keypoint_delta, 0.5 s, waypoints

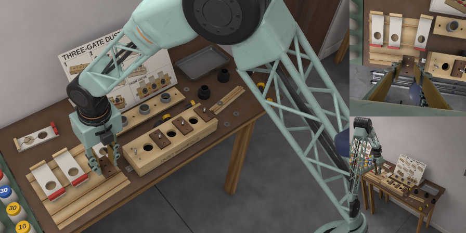R -209 990 631, -2 100 -1, 79 2 61, 43. Camera 1117, 1 77 64, 100 -1 0

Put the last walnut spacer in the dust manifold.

R578483567509502510496500498
